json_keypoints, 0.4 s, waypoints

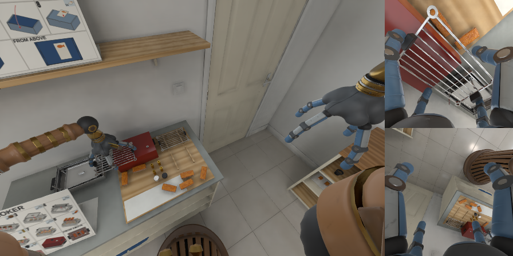R 355 -480 529, 0 0 -100, 0 100 0, 195, tips 0 -110 179, 109 0 179, 0 109 179, -109 0 179. L 600 405 156, 0 0 -100, -94 -34 0, 140, tips 0 80 179, 122 0 173, 0 -80 179, -121 1 173. Base. Camera 113 -10 906, 66 -8 -75, -12 -99 0
{"right": {"points": [355.0, -480.1, 649.1, 355.4, -587.9, 529.2, 355.3, -372.5, 529.1], "thumb": [0.0, -109.6, 178.9], "index": [109.4, 0.0, 179.0], "middle": [0.0, 109.4, 179.0], "ring": [-109.4, 0.0, 179.0]}, "left": {"points": [599.7, 405.1, 276.2, 524.8, 377.7, 156.1, 675.4, 431.7, 156.4], "thumb": [0.0, 80.0, 179.3], "index": [121.9, 0.0, 172.8], "middle": [0.2, -79.6, 178.8], "ring": [-120.8, 0.6, 173.4]}, "base": [0.0, 0.0, 0.000]}

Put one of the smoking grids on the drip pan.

{"right": {"points": [355.1, -479.7, 649.4, 355.3, -587.5, 529.4, 355.3, -372.1, 529.3]}, "left": {"points": [593.3, 503.5, 277.3, 518.4, 476.5, 157.1, 668.7, 530.9, 157.5], "index": [106.2, 0.4, 179.6], "middle": [0.3, -79.4, 178.4], "ring": [-105.2, 0.7, 180.0]}, "base": [0.1, -0.1, 0.000]}
